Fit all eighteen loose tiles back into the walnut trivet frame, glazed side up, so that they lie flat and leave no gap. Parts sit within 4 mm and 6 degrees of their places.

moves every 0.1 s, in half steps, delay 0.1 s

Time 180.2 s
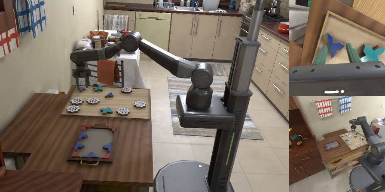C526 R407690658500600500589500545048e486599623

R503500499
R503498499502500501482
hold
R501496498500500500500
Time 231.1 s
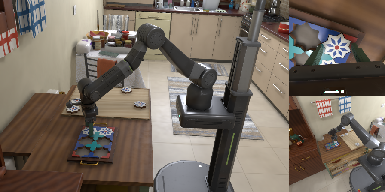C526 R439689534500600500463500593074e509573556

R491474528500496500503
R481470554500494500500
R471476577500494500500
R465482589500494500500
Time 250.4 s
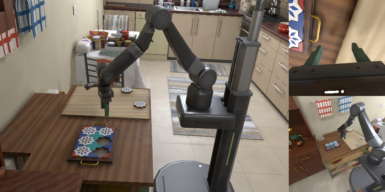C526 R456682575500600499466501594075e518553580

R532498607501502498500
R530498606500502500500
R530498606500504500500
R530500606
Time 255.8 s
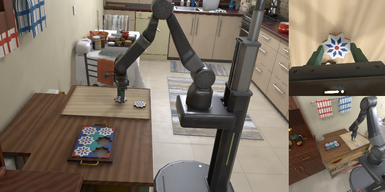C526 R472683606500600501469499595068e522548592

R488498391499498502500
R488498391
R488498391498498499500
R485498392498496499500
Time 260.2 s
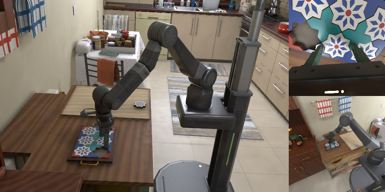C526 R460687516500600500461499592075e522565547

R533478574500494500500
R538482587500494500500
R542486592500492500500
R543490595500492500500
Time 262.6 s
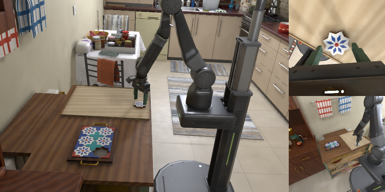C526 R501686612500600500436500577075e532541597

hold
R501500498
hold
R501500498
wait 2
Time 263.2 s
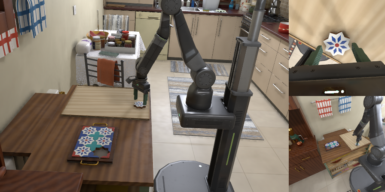C526 R501686611500600500436500577075e531541597

R502506501
R502514501
R502518501
R500514500
R500510500
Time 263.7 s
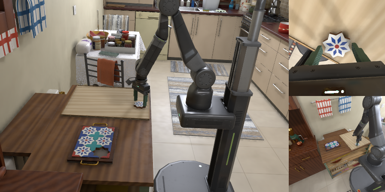C526 R501689611500600500436500577075e528543597

R501506498
R503502499
hold
hold
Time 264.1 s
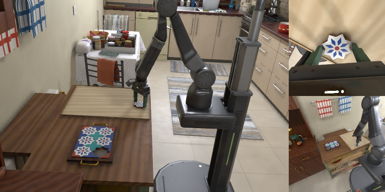C526 R501691611500600500436500577075e527544596

R502498501500500500484
hold
hold
hold
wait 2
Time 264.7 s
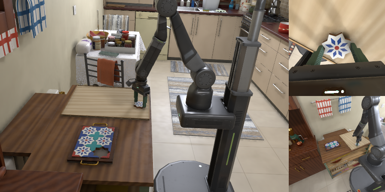C526 R502690612500600500436500577068e527544597

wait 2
R499480497
R498462489
R486466455500504500500
R472480422500506500500
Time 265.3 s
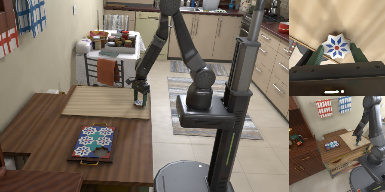C526 R501686610500600500436500577068e532541594

R465490400500508500500
R464494395499508502500
R464496395499506502500
R463498396498506499500
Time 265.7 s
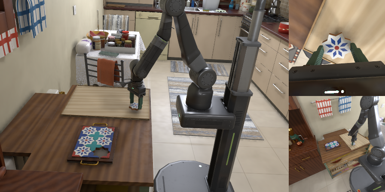C526 R493684588500600501441499581068e533542582

R464498395498508499500
R462498394499508502500
R464498395499508502500
R463498396498508499500
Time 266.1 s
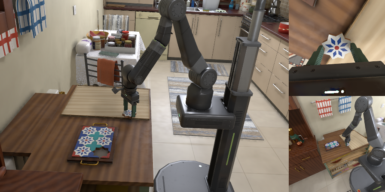C526 R485683566500600501446499584068e532546570

R463498396498506499500
R463498396499506502500
R463498396499508502500
R465498398497508501500
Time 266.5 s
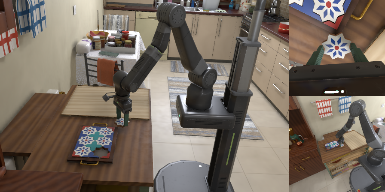C526 R477683543500600501450499587068e530552559

R465500398498508499500
R465500398500508500500
R463500396499506502500
R465500398499506502500
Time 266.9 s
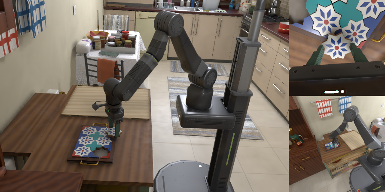C526 R469684520500600501456499590068e527561547

R467502401497508501500
R468502407497508501500
R474504427500506500500
R483504450500506500500
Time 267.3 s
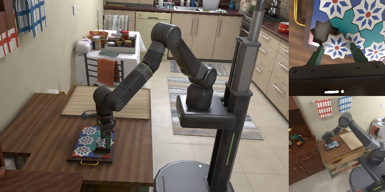C526 R461685499500600500460500592068e524572538

R492502476
hold
R502498501
hold
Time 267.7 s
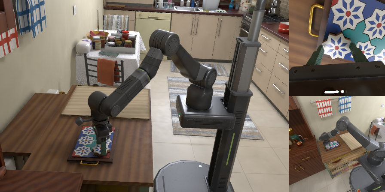C526 R459685494500600500462500593068e523574536

hold
R503500502
R503504502
R502504501
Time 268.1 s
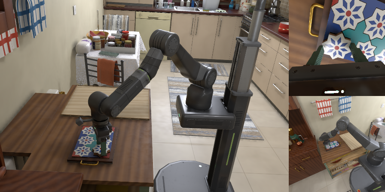C526 R459686494500600500462500593068e523574536

R501504503
R501502503
R502504501
R502504501
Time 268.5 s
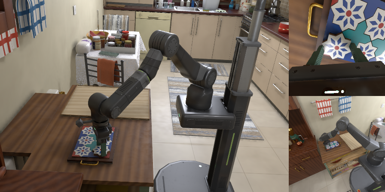C526 R459688494500600500462500593068e523575535

R502504501
R502504501
R502504501500502500510
R503502502500502500507
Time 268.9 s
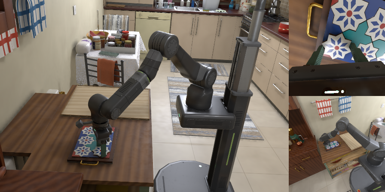C526 R459689494500600500463500593068e522576535

hold
hold
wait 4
R501496503
R502496504
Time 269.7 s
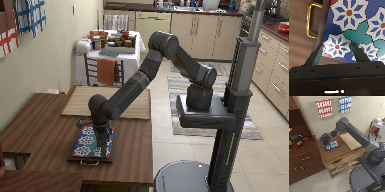C526 R459689494500600500463500593075e522576535

hold
hold
hold
R501478503
R501456503500500500515
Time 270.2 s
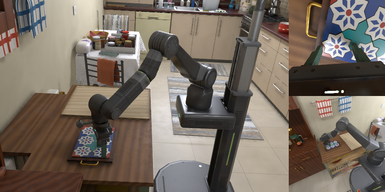C526 R460689494500600500463500593075e523575536

R501430506
R502414508
R499402516
R498402528
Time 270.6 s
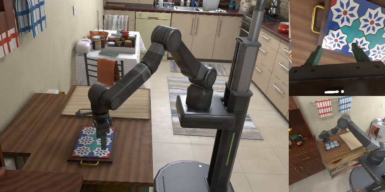C526 R459673495500600500463500593090e527566541

R497414548
R495428562500500500500
R495442552
R498454532
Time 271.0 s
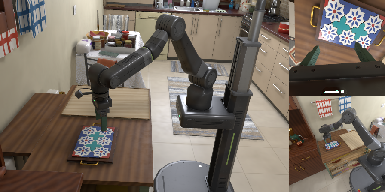C526 R458656506500600500463500593090e530557550

R500474514
hold
hold
hold
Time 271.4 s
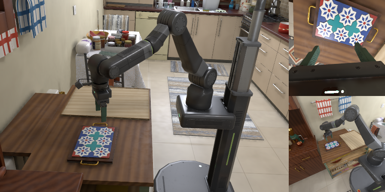C526 R458651508500600500463500593090e531555551

hold
hold
hold
hold
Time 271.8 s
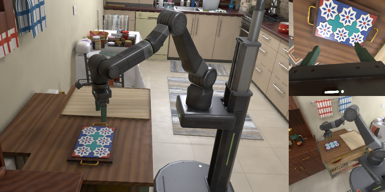C526 R458651508500600500463500593090e531555551

hold
hold
hold
hold
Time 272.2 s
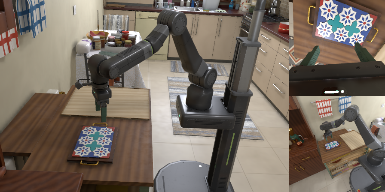C526 R458651508500600500463500593090e531555551

done
